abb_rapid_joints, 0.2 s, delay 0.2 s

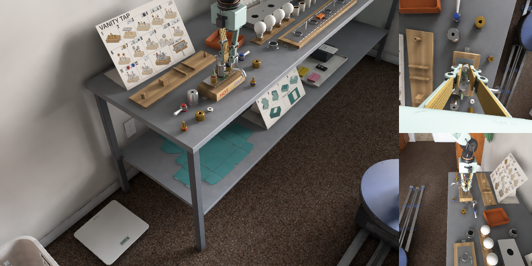R joints -26 51 83 0 46 -64, 846 390 920, 0 0 -100, -100 0 0, 23. Torso joints 151. Base. Camera -37 1519 1842, 50 -52 -69, -75 -66 -5
MoveAbsJ [-25.6,51.2,82.6,-0.1,46.3,-64.2], vmax, fine, tool0;
g_MoveTo 22.6;
Set_torso [151.4];
Set_base [0.0,0.0,0.0];

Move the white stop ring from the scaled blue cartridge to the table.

MoveAbsJ [-25.5,49.3,82.3,-0.1,48.5,-64.3], vmax, fine, tool0;
g_MoveTo 18.2;
Set_base [0.0,0.1,0.0];
